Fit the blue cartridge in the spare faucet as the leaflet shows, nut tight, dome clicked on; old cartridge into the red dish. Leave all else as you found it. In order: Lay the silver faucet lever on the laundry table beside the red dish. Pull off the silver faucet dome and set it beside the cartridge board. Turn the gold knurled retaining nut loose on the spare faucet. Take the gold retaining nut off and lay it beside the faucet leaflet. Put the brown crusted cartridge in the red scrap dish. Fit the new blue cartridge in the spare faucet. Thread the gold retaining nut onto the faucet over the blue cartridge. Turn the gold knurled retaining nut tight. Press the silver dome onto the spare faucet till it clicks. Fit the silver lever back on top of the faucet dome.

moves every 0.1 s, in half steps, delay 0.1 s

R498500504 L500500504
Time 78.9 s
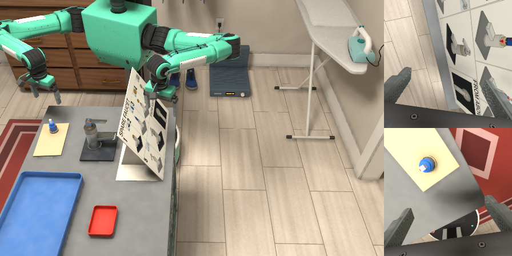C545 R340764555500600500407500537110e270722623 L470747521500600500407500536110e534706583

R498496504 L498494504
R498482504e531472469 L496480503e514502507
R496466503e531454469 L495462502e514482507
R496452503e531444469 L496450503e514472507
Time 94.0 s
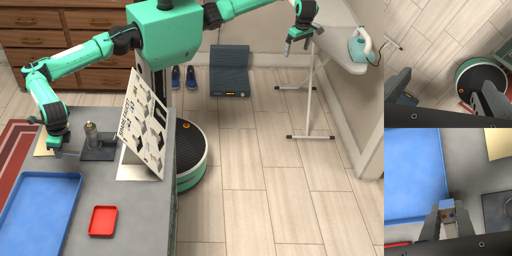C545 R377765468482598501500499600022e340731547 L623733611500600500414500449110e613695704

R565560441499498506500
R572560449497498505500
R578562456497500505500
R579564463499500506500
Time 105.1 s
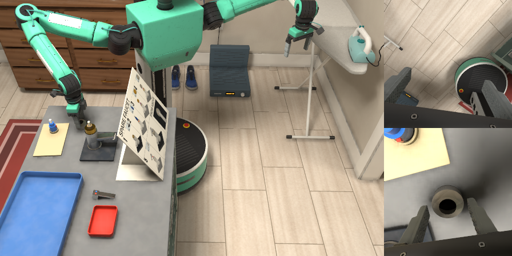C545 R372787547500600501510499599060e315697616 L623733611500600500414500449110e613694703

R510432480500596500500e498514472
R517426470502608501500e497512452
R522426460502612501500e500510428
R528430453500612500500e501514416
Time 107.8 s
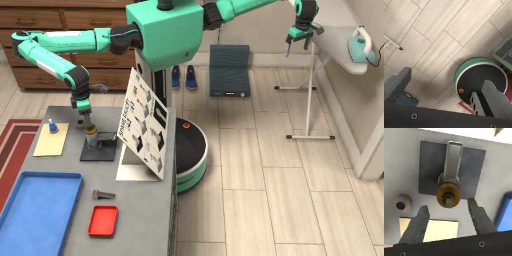C545 R395760516500600501532501405060e321708579 L623733611500600500414500449110e613695704

R496552500
R497544501
R497534501
R496524503
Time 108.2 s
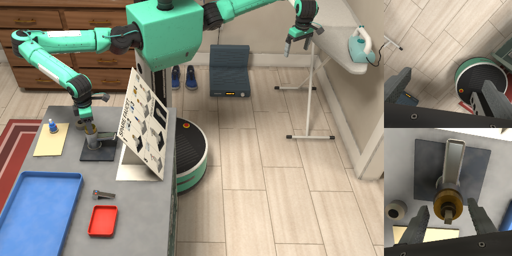C545 R395769515501600500531500405060e321707579 L623733611500600500414500449110e613695704

R495516502
hold
R496506500
R497504501500500500460
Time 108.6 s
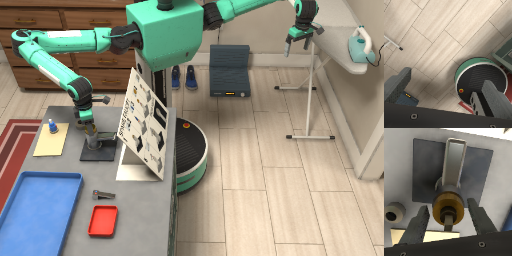C545 R395771515501600500531500405060e321707579 L623733611500600500414500449110e613695704

R496504503500500500460
R495502502501500498460
R495504502501500498490
R495504502500500500490
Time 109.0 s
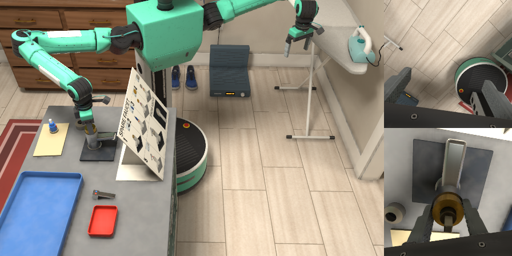C545 R395771515501600500531500405044e321707579 L623733611500600500414500449110e613695704

R495504502500500500490
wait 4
R495504502500454500500
R495502502500408500500
R495502502500386500500
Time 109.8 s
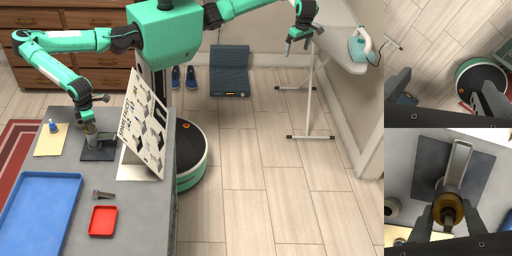C545 R395771515501600500559500420044e321707579 L623733611500600500414500449110e613695704

R495502502500386500500e507536468
R496502500498386499500
R496502500498386499500
R496502500498386499500
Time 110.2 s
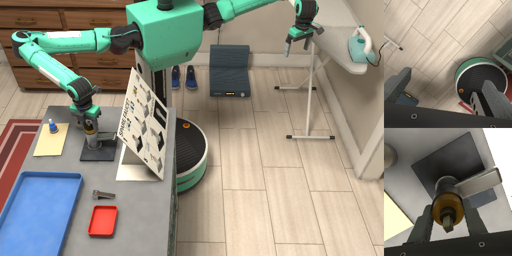C545 R395771516501600501599499490044e321708578 L622733611500600500414500449110e613695704

R496502500498386499500
R497502501498386499500
R497502501498384499500
R497502501498384499500
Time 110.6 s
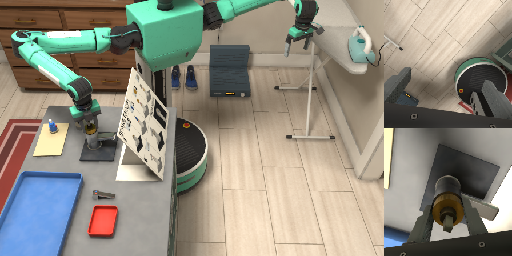C545 R394771515501600500574499567044e321708579 L622733611500600500414500449110e613695704

R497502501500386500500
R497502501500386500500e507534468
R499502502500386500500
R499502502498386499500
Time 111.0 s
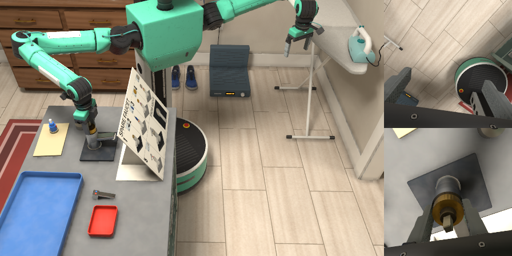C545 R394771515500600500501500600044e321709578 L622733611500600500414500449110e613695704

R499502502499386497500
R498502504501384498500
R498502504500384500500
R498502504498386499500
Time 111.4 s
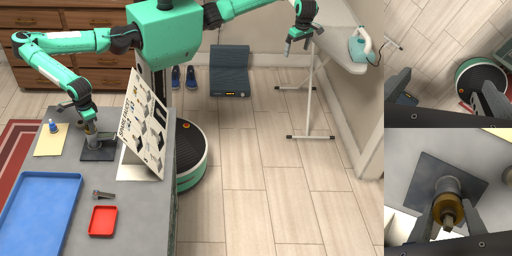C545 R394771515500600500426500568044e321708578 L623733611500600500414500449110e613695704

R498502504501386498500
R498504504501386498500e510532467
R498504504501386498500
R498502504500386500500
